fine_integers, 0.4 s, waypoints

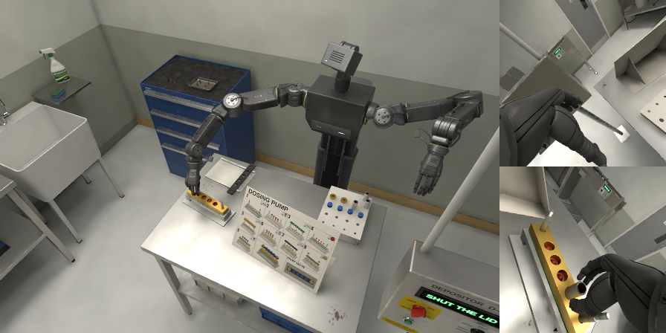R 611 -471 1004, 1 -2 -100, 92 38 0, 31, tips 12 17 104, 20 61 105, 5 61 105, -8 34 54, -18 33 47. L 391 412 1303, 0 0 -100, -100 0 0, 81, tips 13 10 103, 18 -89 104, 3 -90 105, -11 -90 102, -24 -88 86. Base. Camera 1322 306 2197, -58 -38 -72, -50 87 -5
61092,-47090,100425,17335,25952,-254,3117,1206,1749,10424,2049,6130,10503,487,6122,10513,-847,3392,5369,-1834,3323,4680,39147,41209,130289,22200,-22201,-11,8060,1264,1037,10329,1774,-8906,10425,331,-8956,10524,-1055,-9011,10210,-2365,-8789,8573,0,0,0

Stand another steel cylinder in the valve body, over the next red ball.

61091,-47035,101145,17335,25951,-254,3136,1222,1751,10427,2044,6148,10506,483,6094,10510,-855,3399,5439,-1745,3310,4835,39160,41189,130294,22201,-22201,-14,8060,1263,1037,10329,1774,-8906,10425,331,-8956,10524,-1056,-9011,10210,-2365,-8789,8573,-1,-10,-2
